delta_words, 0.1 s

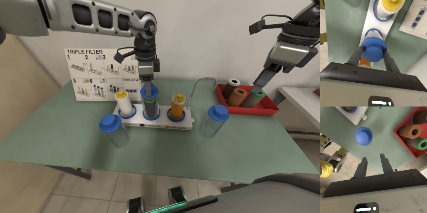R 298 199 267, 0 100 0, 65 0 76, 38. L -47 276 356, 0 100 0, -5 0 100, 60. Base. Head -12 48. Camera 490, 0 74 67, 100 0 0

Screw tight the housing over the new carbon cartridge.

L right 0 cw 1 B500500500
